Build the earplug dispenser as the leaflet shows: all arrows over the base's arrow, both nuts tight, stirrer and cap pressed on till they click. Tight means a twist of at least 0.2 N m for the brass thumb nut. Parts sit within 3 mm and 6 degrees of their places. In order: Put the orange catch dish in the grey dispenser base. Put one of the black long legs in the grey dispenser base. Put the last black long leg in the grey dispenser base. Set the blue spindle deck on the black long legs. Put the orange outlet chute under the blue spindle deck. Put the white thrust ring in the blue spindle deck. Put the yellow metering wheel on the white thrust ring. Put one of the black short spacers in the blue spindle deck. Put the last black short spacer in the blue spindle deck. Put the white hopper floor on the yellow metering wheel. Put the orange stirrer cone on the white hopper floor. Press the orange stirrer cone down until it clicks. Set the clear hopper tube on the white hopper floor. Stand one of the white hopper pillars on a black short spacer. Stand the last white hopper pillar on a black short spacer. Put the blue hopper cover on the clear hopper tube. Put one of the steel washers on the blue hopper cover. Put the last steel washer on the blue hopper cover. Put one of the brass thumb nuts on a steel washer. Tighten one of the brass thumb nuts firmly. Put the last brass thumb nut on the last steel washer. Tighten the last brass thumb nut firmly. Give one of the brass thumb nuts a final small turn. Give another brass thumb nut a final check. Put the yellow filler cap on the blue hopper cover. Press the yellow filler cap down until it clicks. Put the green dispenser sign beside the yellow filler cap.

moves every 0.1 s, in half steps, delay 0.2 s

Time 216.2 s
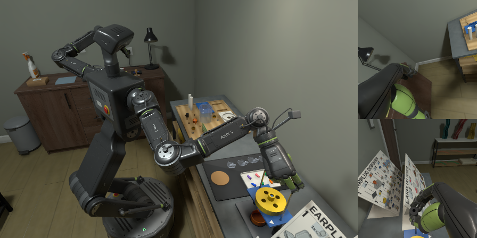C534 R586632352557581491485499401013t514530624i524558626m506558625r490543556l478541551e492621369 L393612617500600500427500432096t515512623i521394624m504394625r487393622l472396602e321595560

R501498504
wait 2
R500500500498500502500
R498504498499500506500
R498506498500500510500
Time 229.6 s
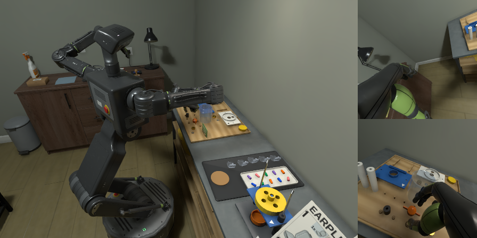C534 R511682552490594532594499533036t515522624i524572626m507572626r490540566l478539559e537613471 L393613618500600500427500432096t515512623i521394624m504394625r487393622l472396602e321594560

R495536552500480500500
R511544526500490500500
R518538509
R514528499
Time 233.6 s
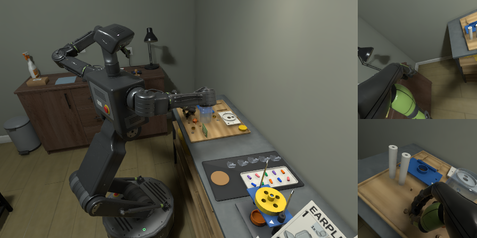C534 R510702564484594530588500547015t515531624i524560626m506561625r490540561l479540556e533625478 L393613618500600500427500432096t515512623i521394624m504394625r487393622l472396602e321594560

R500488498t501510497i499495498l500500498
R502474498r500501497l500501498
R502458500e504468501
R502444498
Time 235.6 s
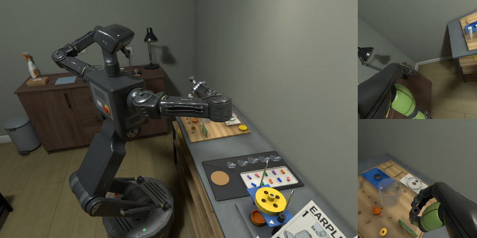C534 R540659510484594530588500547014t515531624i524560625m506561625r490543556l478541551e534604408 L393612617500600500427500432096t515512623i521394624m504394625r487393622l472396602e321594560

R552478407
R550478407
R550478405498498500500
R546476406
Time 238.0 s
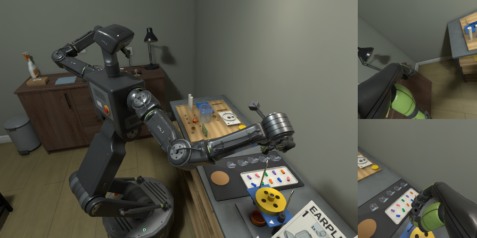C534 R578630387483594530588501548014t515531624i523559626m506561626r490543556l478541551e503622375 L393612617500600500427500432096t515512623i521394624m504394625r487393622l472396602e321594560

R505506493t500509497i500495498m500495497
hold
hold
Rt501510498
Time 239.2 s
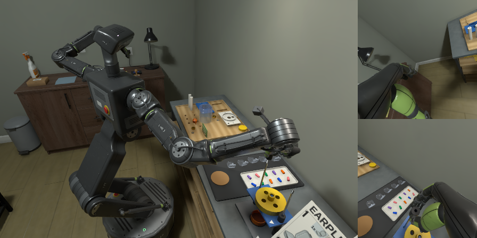C534 R579632384483594529588501548014t514530624i524559625m507561625r490543556l478541551e504621375 L393612617500600500427500432096t515512623i521394624m504394625r487393622l472396602e321594560

R501502504498500500500
R503504506494500503500
R503506506494500503500
R501508506496500503500
R501508504
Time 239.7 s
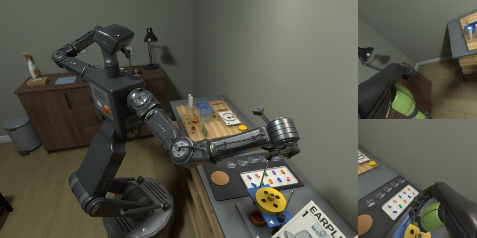C534 R579633385482595527588503548014t515531624i524559625m507561626r490543556l478541551e504621375 L393612617500600500427500432096t515512623i521394624m504394625r487393622l472396602e321594560

R500508502
R500508502
R500510502t502511497m499494497
R500514500498500500500t502512496i498494498m499493497
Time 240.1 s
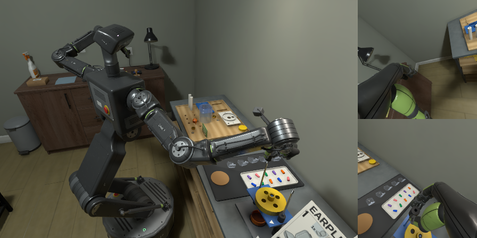C534 R579635385482595526588504548014t516531624i524559625m507561626r490543556l478541551e504621375 L393612617500600500427500432096t515512623i521394624m504394625r487393622l472396602e321594560

R502498500t501514496i498493498m499493497
hold
hold
hold
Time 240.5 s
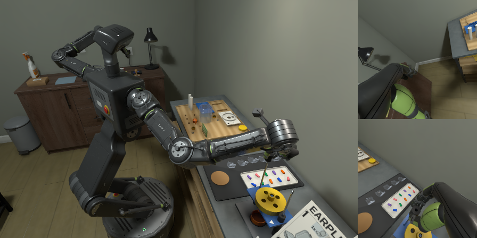C534 R580635385481595525588504548013t517531624i524559625m506560625r490543556l478541551e504621375 L393612617500600500427500432096t515512623i521394624m504394625r487393622l472396602e321594560

hold
hold
R498496500503500495500t499509497i499496498m500495498
R496494501504500491500
R496492501504500491500
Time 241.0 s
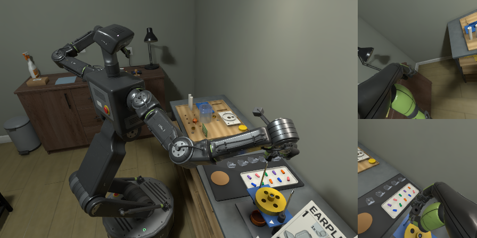C534 R579635385484595527588502548014t516531624i523559625m506560625r490543556l478541551e503622375 L393612617500600500427500432096t515512623i521394624m504394625r487393622l472396602e321594560

R496492503504500491500i500496499
R498494502
hold
hold
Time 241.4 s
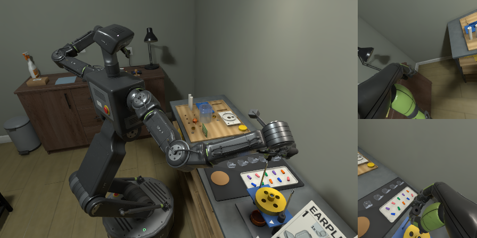C534 R579634385488595529588496547014t516531624i524559625m506561625r490543556l478541551e501624373 L393612617500600500427500432096t515512623i521394624m504394625r487393622l472396602e321594560

hold
R500500502498500498500
R501500504496500499500
R501504504
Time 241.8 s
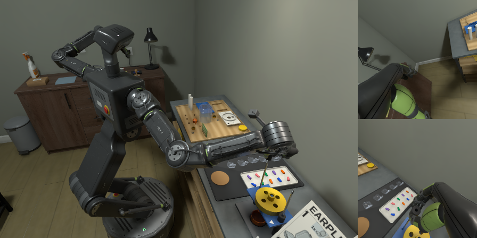C534 R579634385489595529588496548014t516531624i524559625m506561625r490543556l478541551e501624373 L393612617500600500427500432096t515512623i521394624m504394625r487393622l472396602e321594560

R501506504
R500508502
R500508502
R500510502
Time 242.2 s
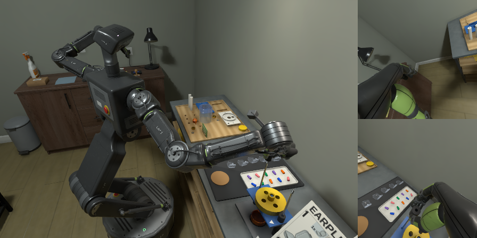C534 R579635385489596527588497548014t516531624i524559625m506561625r490543556l478541551e500624373 L393612617500600500427500432096t515512623i521394624m504394625r487393622l472396602e321594560

R501510504
R501508504
R500508502
R500508502
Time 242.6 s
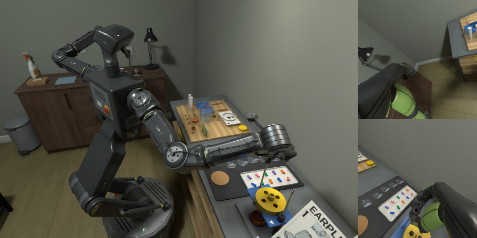C534 R579638385489596527588496548014t516531624i524559625m506561625r490543556l478541551e499625373 L393612617500600500427500432096t515512623i521394624m504394625r487393622l472396602e321594560

R500508502
R501506504
hold
R502502502t499511497i499496499m500494498
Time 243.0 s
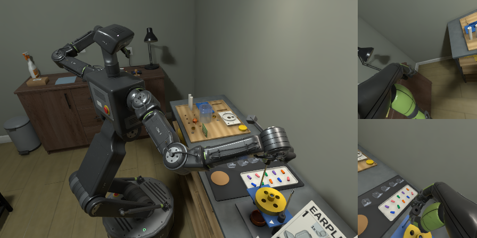C534 R579639385489596528588496548014t516531624i524559625m506561625r490543556l478541551e498626373 L393612617500600500427500432096t515512623i521394624m504394625r487393622l472396602e321594560

Rt499513497i499495499
Rt499514496i498494498m500493497
Rt500510498i499496499m499494498
R498500502
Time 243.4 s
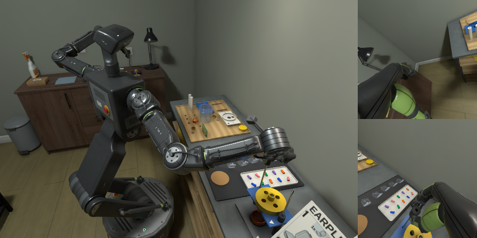C534 R579640385489596527588497548013t515531624i524558625m507561626r490543556l478541551e498626373 L393612617500600500427500432096t515512623i521394624m504394625r487393622l472396602e321594560

R498510502498500498500
R501522504
R501538504
R500552502
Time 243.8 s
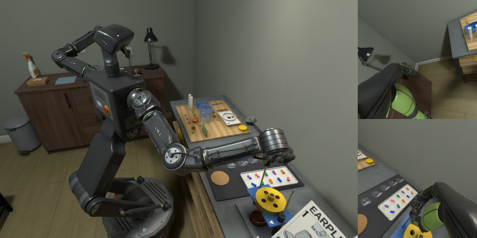C534 R579643385490596527588496548014t515531624i524559625m506561626r490543556l478541551e497627372 L393612617500600500427500432096t515512623i521394624m504394625r487393622l472396602e321594560

R500568502
R502578502e484530501
R502582502
R502580502
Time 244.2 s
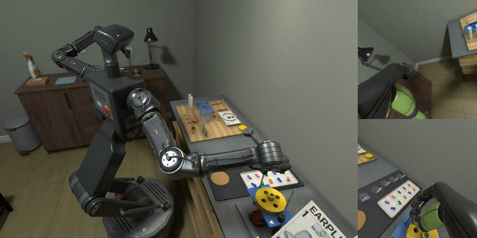C534 R579657385489596527588497548014t515531624i524559625m506561626r490543556l478541551e494632372 L393612617500600500427500432096t515512623i521394624m504394625r487393622l472396602e321594560

R500568502t501511497m500493497
R500554502t501510497
R500538502
R500524502500500500500m500494497
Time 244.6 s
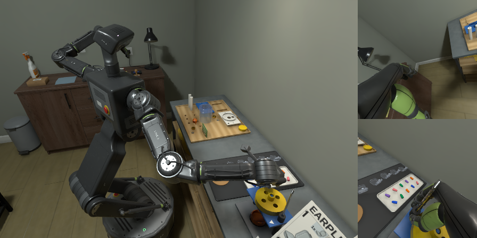C534 R579672385489596527588496548014t515531624i524559625m506561626r490543556l478541551e492636372 L393612617500600500427500432096t515512623i521394624m504394625r487393622l472396602e321594560

R500512502
hold
hold
hold
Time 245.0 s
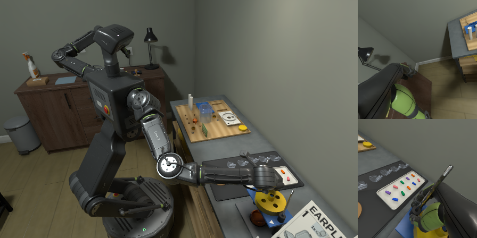C534 R579676385489596527588496548014t515531624i524559625m506561625r490543556l478541551e491637373 L393612617500600500427500432096t515512623i521394624m504394625r487393622l472396602e321594560

Rt500505499i499498499m500497499
Rt500499500i500499500m500499500
Rt500498500i500502500m500502500
Rt500496500i500504500m500504500
Rt500493500i500511500m500509500r500499502l500499501
Rm500508500r500500504l501498505
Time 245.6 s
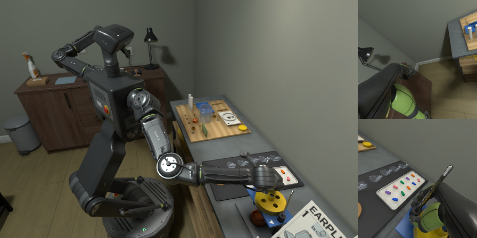C534 R579676385489596527588496548017t515529625i524560626m506562626r490543556l478541551e491637373 L393612617500600500427500432096t515512623i521394624m504394625r487393622l472396602e321594560

Rt500497500m500505500r500499505
Ri500502500r500497505l501498504
Rr500497504l500500504
Rr500498503
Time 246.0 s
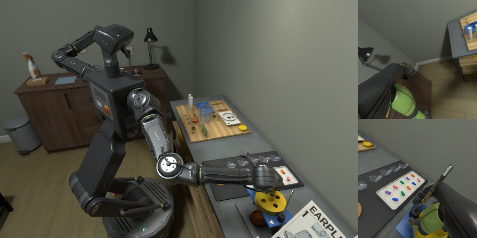C534 R579676385489596527588496548032t515523625i524570626m506570626r490542560l479539555e491637373 L393612617500600500427500432096t515512623i521394624m504394625r487393622l472396602e321594560

Rr500500502l500501503
Rr500500502l500500502
R502494500
R503488493r500500502
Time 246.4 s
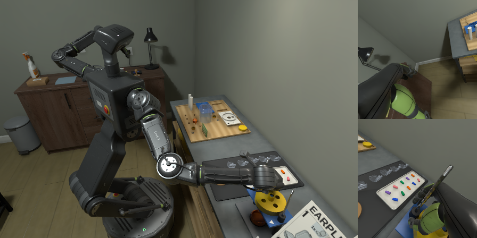C534 R579675385489596527588496548032t515524624i524570626m506570626r490540565l478539559e491637373 L393612617500600500427500432096t515512623i521394624m504394625r487393622l472396602e321594560

R506480487
R509470480
R512466475
R512468477
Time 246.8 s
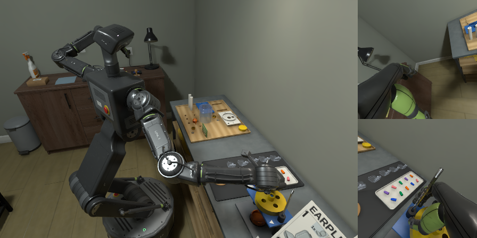C534 R580671381489596527588496548032t515524625i524570626m506570626r490540566l478539560e494635373 L393612617500600500427500432096t515512623i521394624m504394625r487393622l472396602e321594560

R507478484
R503488495
hold
hold
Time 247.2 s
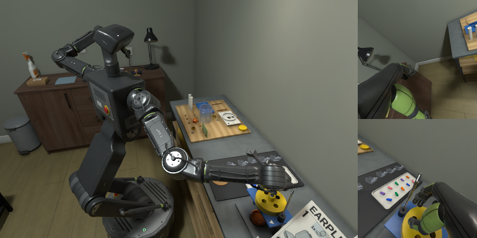C534 R582667378489596527588496548032t515524625i524570626m506570626r490540566l478539560e497632373 L393612617500600500427500432096t515512623i521394624m504394625r487393622l472396602e321594560

hold
R500484502t500489500i500511500m500511500
R500468502t500477500i500523500m500523500
R498452502t500467499i500533499m500533500
R498438502t500473498i500526498m500526499
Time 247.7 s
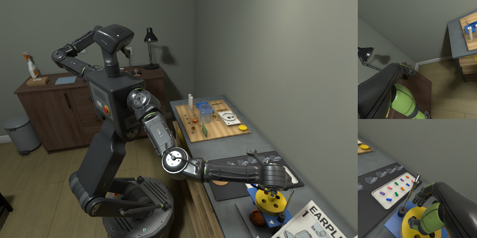C534 R582665378489596527588496548041t515519625i524575626m506576626r490540566l478539560e497631373 L393612617500600500427500432096t515512623i521394624m504394625r487393622l472396602e321594560

R498422502e515482503
R498410502
R499400506
R498396513
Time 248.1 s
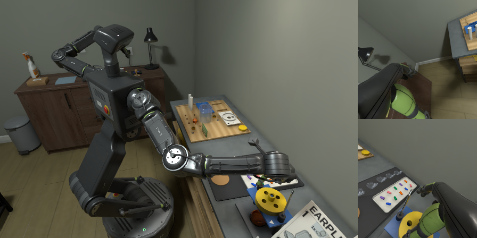C534 R581651378490596527588496548096t515489623i524605624m507605625r490540566l478539560e499626373 L393612617500600500427500432096t515512623i521394624m504394625r487393622l472396602e321594560

R498404535498500500500
R499418561498502498500
R502448585496504499500
R500480600496504501500
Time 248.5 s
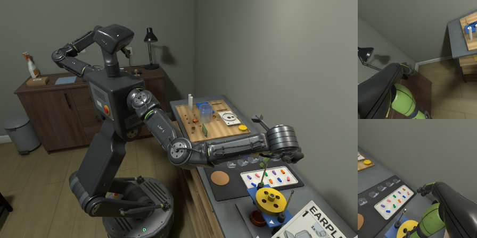C534 R581630382490596526588496547096t515488623i524606624m507606625r490540566l478539560e503621375 L393612617500600500427500432096t515512623i521394624m504394625r487393622l472396602e321594560

R502502608496504501500
R502514609496504499500e496510499
R502518609496506499500e500510502
R502516609496506499500
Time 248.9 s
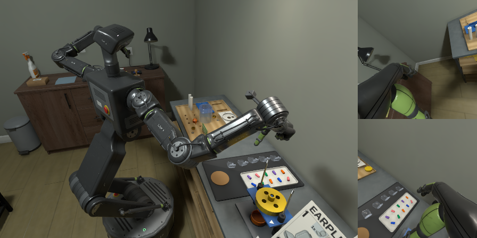C534 R581626403491597523589498545096t515488623i524606624m507606625r490540566l478539560e502622374 L393612617500600500427500432096t515512623i521394624m504394625r487393622l472396602e321594560

R504516607496504499500
R502518608496504499500
R502518608495504497500
R502518609495504497500
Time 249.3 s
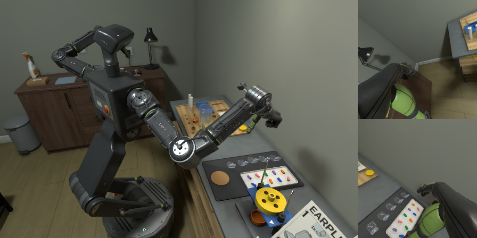C534 R582631426493598519591498541096t515488623i524606624m507606625r490540566l478539560e505620376 L393612617500600500427500432096t515512623i521394624m504394625r487393622l472396602e321594560

R502518608496504499500
R502518608496506499500
R503518605496506499500
R502518608496504499500
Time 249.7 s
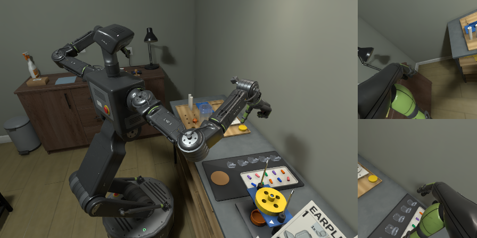C534 R582635452495599515593499538096t515488623i524606624m507606625r490540566l478539560e514614382 L393612617500600500427500432096t515512623i521394624m504394625r487393622l472396602e321594560

R502516608496504499500
R502516608496504499500
R501518606495506497500
R501518606495506497500e547468577
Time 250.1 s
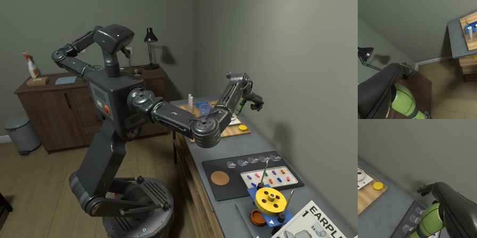C534 R582639472496599512594499535096t515488623i524606624m507606625r490540566l478539560e526608394 L393612617500600500427500432096t515512623i521394624m504394625r487393622l472396602e321594560

R501518606496504499500
R501514606496504499500
R501518606496504499500
R501518606495506497500
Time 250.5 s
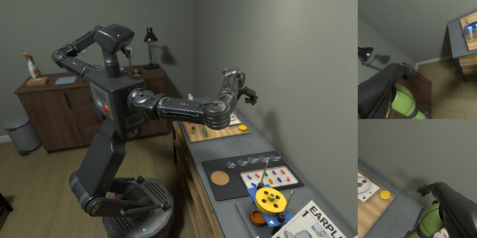C534 R583643495498600509595500532096t515488623i524606624m507606625r490540566l478539560e536602413 L393612617500600500427500432096t515512623i521394624m504394625r487393622l472396602e321594560

R501518606495506497500
R501518604496504499500
R501516604498504498500e506496611
R499518604497504496500e497494614
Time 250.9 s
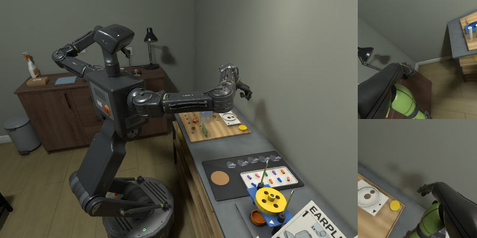C534 R584648521499600504596500528096t515488623i524606624m507606625r490540566l478539560e541600436 L394613617500600500427500432096t515512623i521394624m504394625r487393622l472396602e321594560

R501526602495504497500
R501538593495504497500
R500558579498504498500
R501578561498504498500
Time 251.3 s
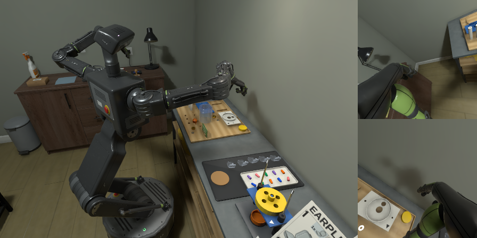C534 R584653541500600501597500525096t515488623i524606624m507606625r490540566l478539560e539602461 L394613618500600500427500432096t515512623i521394624m504394625r487393622l472396602e321595560

R501592536
R501598518e488548535
R501596504
R500586498
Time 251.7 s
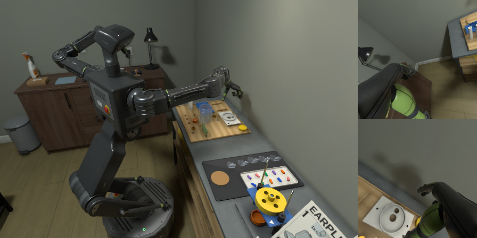C534 R584671553500600499597500523096t515488623i524606624m507606625r490540566l478539560e536612475 L394613618500600500427500432096t515512623i521394624m504394625r487393622l472396602e321595560

R497572496500500498500
R498558498
R500540498
R499526496
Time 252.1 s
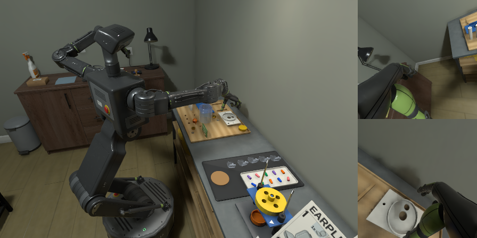C534 R583690553501600499597499523096t515488623i524606624m507606625r490540566l478539560e534621477 L394613617500600500427500432096t515512623i521394624m504394625r487393622l472396602e321595560

R499512496
hold
hold
R500498498
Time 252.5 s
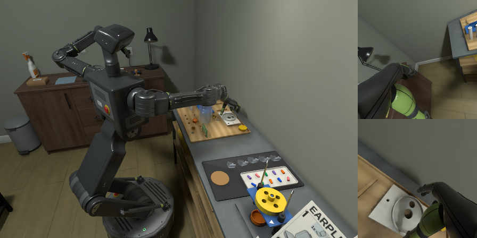C534 R583694553501600499597499523096t515488623i524606624m507606625r490540566l478539560e533623478 L393613618500600500427500432096t515512623i521394624m504394625r487393622l472396602e321595560

hold
hold
R499498496
R499498492
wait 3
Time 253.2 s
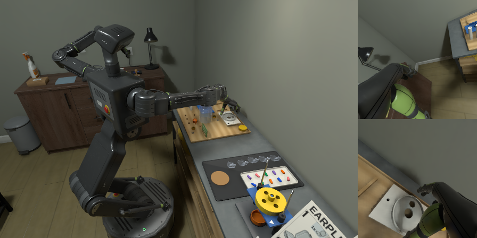C534 R583694553501600499597499523096t515488623i524606624m507606625r490540566l478539560e534623477 L394613618500600500427500432096t515512623i521394624m504394625r487393622l472396602e321595560

hold
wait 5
R500508498
R500518498
R500526498
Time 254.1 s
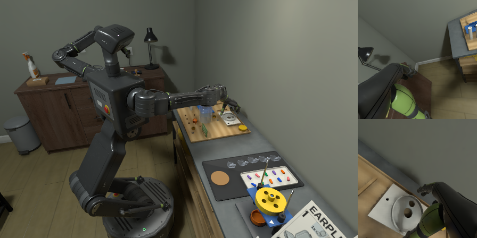C534 R583696553501600499597499523096t515488623i524606624m507606625r490540566l478539560e534624477 L393613618500600500427500432096t515512623i521394624m504394625r487393622l472396602e321595560

R502526498
R501522496
R501516496
hold
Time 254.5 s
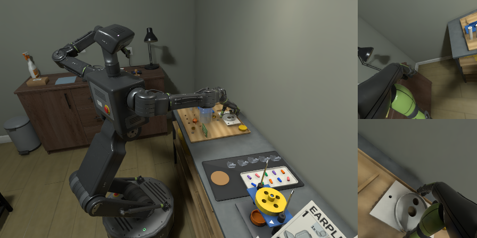C534 R583701553501600499597499523096t515488623i524606624m507606625r490540566l478539560e532627479 L394613618500600500427500432096t515512623i521394624m504394625r487393622l472396602e321595560

hold
R500498498
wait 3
Rt500510501i500491501m500494500
hold
Ri500495501m500494500
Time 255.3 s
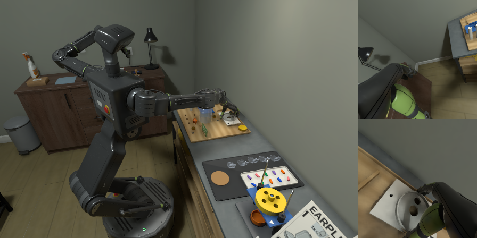C534 R583702553501600499597499523096t515490623i524604624m507605625r490540566l478539560e532628479 L394613618500600500427500432096t515512623i521394624m504394625r487393622l472396602e321595560

Rt500505501i500496501m500499500
Rt500510502i499492502m500495501r500501498l501500499
Rt500517502i499487502m500491501r500500497l501500497
Rt501521503i499487503m500490501
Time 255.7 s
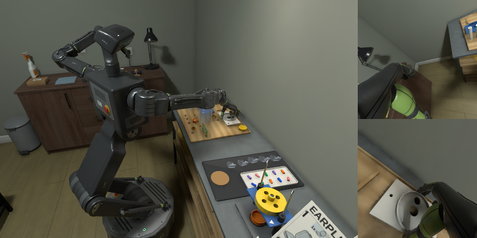C534 R583702553502600499597499523094t515493624i524602624m507602625r490540566l478539560e532628479 L393613618500600500427500432096t515512623i521394624m504394625r487393622l472396602e321595560

Rt501521502i499487502m500490500r500500497
Rt501521502r500500497l501500497
Ri499487502
Rm500491501r500500497
Rr500500497l500500498
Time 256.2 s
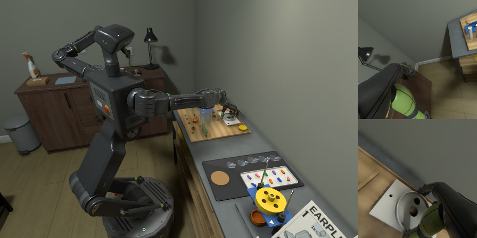C534 R583702553502600499597499523092t515494624i524601625m506601625r491540561l479539555e532628479 L393613618500600500427500432096t515512623i521394624m504394625r487393622l472396602e321595560

R500496498
R500492498e500490502
R500490498r499501498l500501498
R500488498
hold
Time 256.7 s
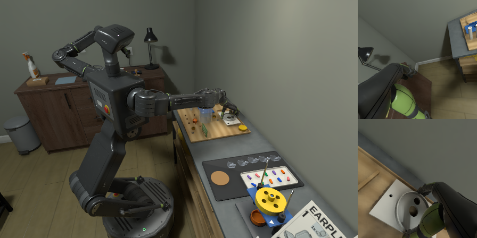C534 R583701553501600499597499523092t515494624i524601625m506601625r491540559l479539553e532627479 L394613618500600500427500432096t515512623i521394624m504394625r487393622l472396602e321595560

hold
Rr500502499l500501499
hold
R500496498
R500492498
R500488498
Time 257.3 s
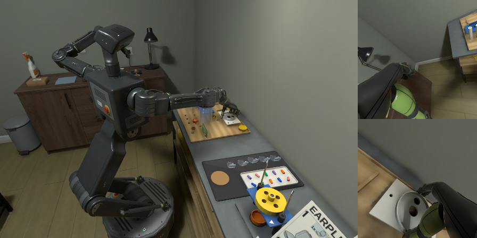C534 R583700553501600499597499523092t515494624i524601625m506601625r490542556l478541551e532626479 L394613618500600500427500432096t515512623i521394624m504394625r487393622l472396602e321595560

R500486498
R499486496
R499486496
R502486498
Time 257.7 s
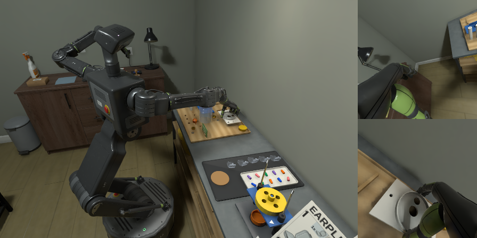C534 R583698553501600499597499523092t515494624i524601625m506601625r490542556l478541551e533625478 L394613618500600500427500432096t515512623i521394624m504394625r487393622l472396602e321595560

hold
hold
hold
R500486498
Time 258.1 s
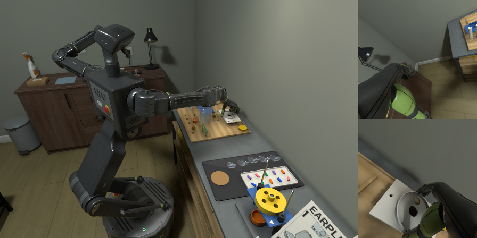C534 R583697553501600499597499523092t515494624i524601625m506601625r490542556l478541551e533624478 L394613618500600500427500432096t515512623i521394624m504394625r487393622l472396602e321595560

R499472496
R500458490
R501448482
R503442459
